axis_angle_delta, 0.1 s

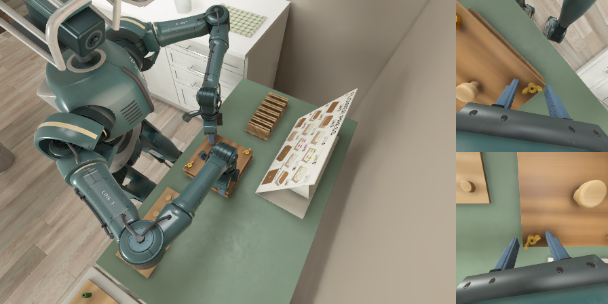R 425 -164 912, 0 0 -100, 19 98 0, 54. L 343 47 912, 0 0 -100, -14 99 0, 54. Base. Camera 478 -495 1680, -7 52 -85, 99 12 -1

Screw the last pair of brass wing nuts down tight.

right position: 0.0 0.0 0.0; rotation: 0.00 0.00 1.00 27.5
left position: 0.0 0.0 0.0; rotation: 0.00 0.00 1.00 28.0
base: 0.0 0.0 0.0
